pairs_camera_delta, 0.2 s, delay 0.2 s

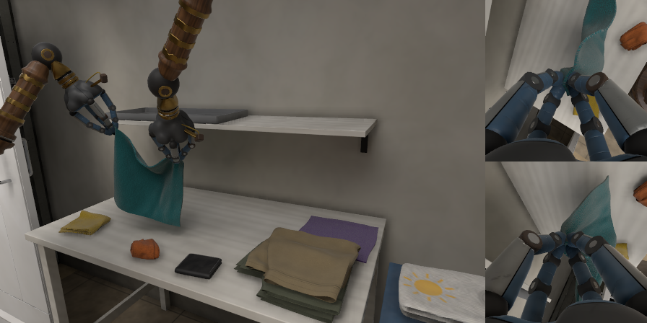R -216 -18 1062, -3 66 75, -98 12 -14, 4, tips 0 -13 180, 10 1 181, 0 11 183, -10 -4 181. L -459 -117 1128, 50 73 46, 56 13 -82, 2, tips 0 10 180, 13 -3 180, 1 -12 180, -11 3 182. Base. Camera 545, -3 -97 -25

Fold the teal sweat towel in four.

R: position x=+5 y=-18 z=-13 rotation rx=-5.8 ry=-1.7 rz=-7.5 grip=-4 thumb thumb_x=+0 thumb_y=+17 thumb_z=-10 index index_x=-28 index_y=-1 index_z=-18 middle middle_x=+0 middle_y=-31 middle_z=-19 ring ring_x=+28 ring_y=+4 ring_z=-19 | L: position x=-3 y=+16 z=+1 rotation rx=+3.0 ry=+3.6 rz=+5.6 grip=-2 thumb thumb_x=+0 thumb_y=-19 thumb_z=-12 index index_x=-27 index_y=+3 index_z=-17 middle middle_x=-1 middle_y=+27 middle_z=-17 ring ring_x=+30 ring_y=-2 ring_z=-19 | base forward=+0 left=+0 turn_left=+0.0
